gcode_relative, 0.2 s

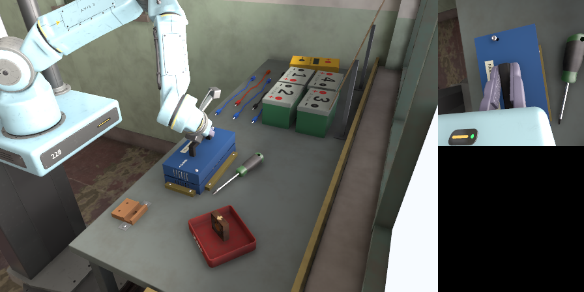R 520 186 94, 0 70 -71, 100 0 -1, 15. Camera 916 -495 582, -39 73 -56, 89 45 -4

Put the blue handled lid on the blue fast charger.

G91 G1 X-0.6 Y-0.7 Z-0.3 A0.0 B0.0 C0.0 S0.4
